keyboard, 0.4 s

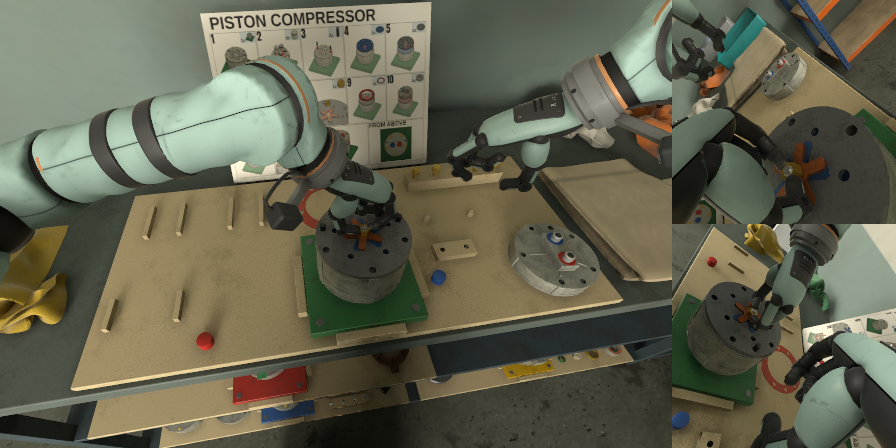R 177 260 269, 0 100 0, -95 0 32, 18, tips 14 18 90, 14 61 91, 5 37 63. L 37 323 249, 0 100 0, -97 0 -23, 3, tips 17 -28 91, 15 -49 92, 6 -38 53. Base. Head -1 37. Camera 459, 0 78 62, 100 0 0

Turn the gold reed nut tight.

L> z2 thumb 0 15 8 index -3 -18 10 middle 0 1 1
